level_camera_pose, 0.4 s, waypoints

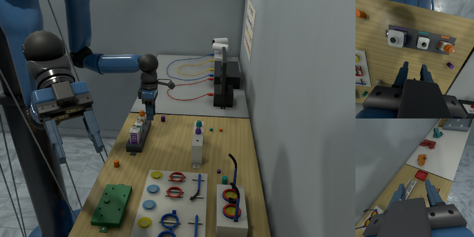R -172 322 459, 42 58 -70, -86 0 -51, 54. L -113 642 1164, 0 100 0, 11 0 99, 34. Base. Camera 766, 0 49 87, 100 0 0
R457580365542558430414500449054 L472660541500600500511500599034 B500500500

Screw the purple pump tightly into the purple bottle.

R457581365542558431415500448054 L482658536500600500444500583037
